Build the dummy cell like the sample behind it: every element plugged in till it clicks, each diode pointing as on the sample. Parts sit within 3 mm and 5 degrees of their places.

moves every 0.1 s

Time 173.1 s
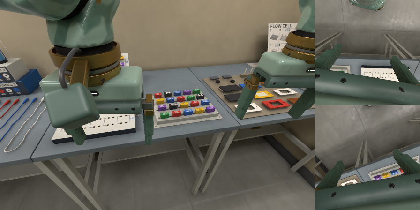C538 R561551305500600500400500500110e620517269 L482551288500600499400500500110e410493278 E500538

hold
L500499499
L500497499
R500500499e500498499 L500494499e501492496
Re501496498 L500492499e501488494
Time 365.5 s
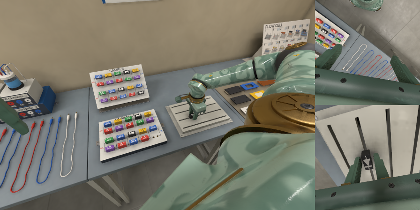C546 R547642365507600502469500595028e593545332 L435549271501600500428500431110e400488207 E456546

hold
R500499500500500500472
hold
hold
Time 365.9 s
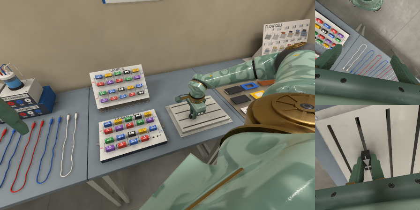C546 R547642365507600502469500595016e593545332 L435549271501600500428500431110e400488207 E456546

hold
R500498500
R500491500
R500483500
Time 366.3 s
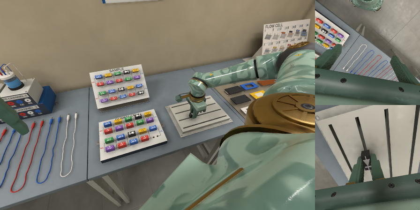C546 R547639366507600502469500595016e594545331 L435549271501600500428500431110e401488207 E456546

R500475499
R499472499
R493480496
R486491491
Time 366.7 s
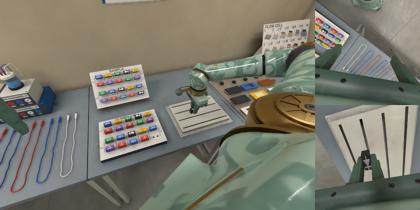C546 R545630364507600502469500595016e597543329 L435549271501600500428500431110e400488207 E456546

R475495485
R466496479
R461497475
R459499474e477504518
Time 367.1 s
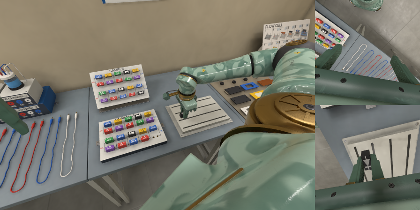C546 R530628355507600502469500595016e592544333 L435549271501600500428500431110e401488207 E456546

R458500474e471503520
R458499475e467503520
R459500474
R460502474
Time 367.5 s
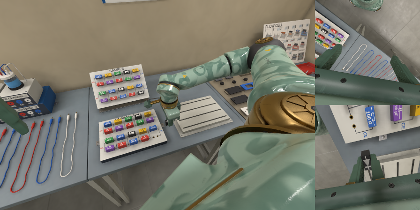C546 R512628344507600502469500595016e577546342 L435549271501600500428500431110e401488207 E456546

R463507476
R468512480
R477512486
R486508490
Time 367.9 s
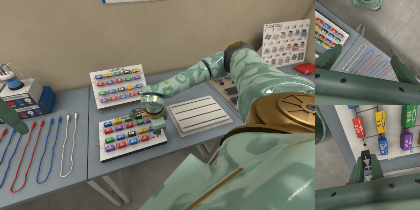C546 R500633336507600502469500595016e562550347 L435549271501600500428500431110e401488207 E456546

R493504495
hold
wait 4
R501499500
hold
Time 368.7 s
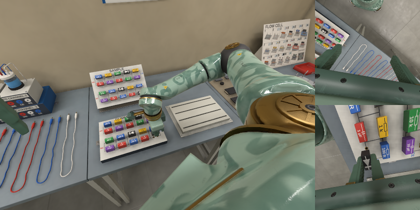C546 R498634335507600502469500595016e560551347 L435549271501600500428500431110e401488207 E456546

hold
hold
R501504500
R501508500
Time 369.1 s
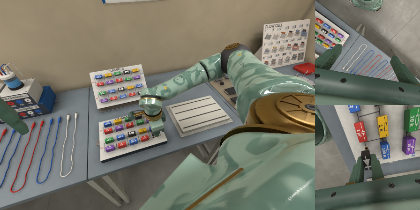C546 R499635335507600502469500595016e560552347 L435549271501600500428500431110e401488207 E456546

R500509500
R500508500
R500509499
R500511499
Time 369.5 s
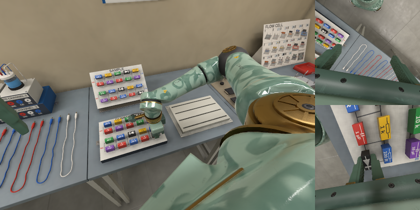C546 R498639335507600502469500595016e559554347 L435549271501600500428500431110e401488207 E456546

R500514499
R501516499
R501513499
hold
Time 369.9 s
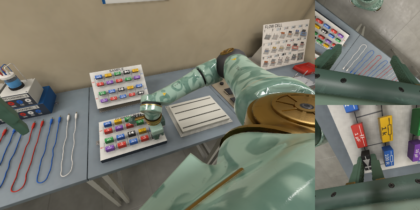C546 R498641336507600503469499595016e558555347 L435549271501600500428501431110e400488208 E456546

R501503499
R501497499
R500496499
hold
